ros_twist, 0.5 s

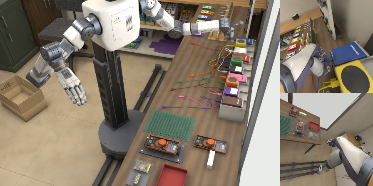R 358 -480 372, 0 0 -100, 100 0 0, 96, tips 15 -12 123, 21 106 124, 4 106 125, -13 107 122, -28 104 102. L 381 763 95, 28 16 -95, 53 -85 1, 2, tips 16 -35 106, 18 -58 109, 7 -45 63, -11 -43 56, -22 -42 51. Base. Camera 1319 -883 1237, -58 47 -66, 67 74 -6

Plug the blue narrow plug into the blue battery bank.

right_twist: {linear: {x: 0.000, y: 0.000, z: 0.000}, angular: {x: 0.00, y: 0.00, z: 0.00}}
right_gripper: {position: 0.096}
right_thumb: {thumb_x: 0.000, thumb_y: 0.000, thumb_z: 0.000}
right_index: {index_x: 0.000, index_y: 0.000, index_z: 0.000}
right_middle: {middle_x: 0.000, middle_y: 0.000, middle_z: 0.000}
right_ring: {ring_x: 0.000, ring_y: 0.000, ring_z: 0.000}
right_little: {little_x: 0.000, little_y: 0.000, little_z: 0.000}
left_twist: {linear: {x: 0.011, y: 0.004, z: 0.000}, angular: {x: -0.09, y: -0.05, z: 0.05}}
left_gripper: {position: 0.000}
left_thumb: {thumb_x: 0.000, thumb_y: 0.000, thumb_z: 0.000}
left_index: {index_x: 0.000, index_y: 0.000, index_z: 0.000}
left_middle: {middle_x: 0.000, middle_y: 0.000, middle_z: 0.000}
left_ring: {ring_x: 0.000, ring_y: 0.000, ring_z: 0.000}
left_little: {little_x: 0.000, little_y: 0.000, little_z: 0.000}
cmd_vel: {linear: {x: 0.000, y: 0.000}, angular: {z: 0.000}}
